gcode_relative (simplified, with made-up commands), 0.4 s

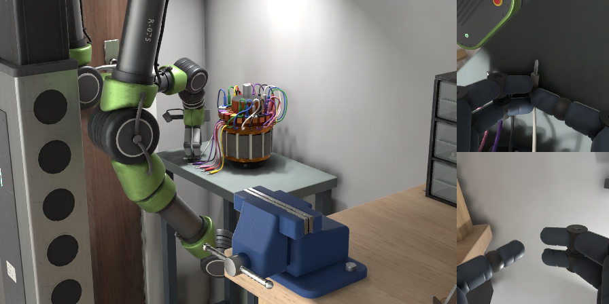R 391 -283 -2, 100 7 0, -7 100 1, 14, tips 0 -16 130, 12 15 131, -12 15 131. L 440 276 3, -13 -19 -97, 66 71 -23, 0, tips 0 7 128, 12 -9 131, -12 -6 131. Base. Camera -619 -1354 672, 55 77 -32, 81 -59 -1

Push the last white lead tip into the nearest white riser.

T2 G91 G1 X-0.2 Y-0.5 Z6.0 A0.0 B0.0 C0.0 S0.1
T2 M100 (thumb) 0.0 -1.1 -0.2
T2 M100 (index) 0.0 1.0 0.0
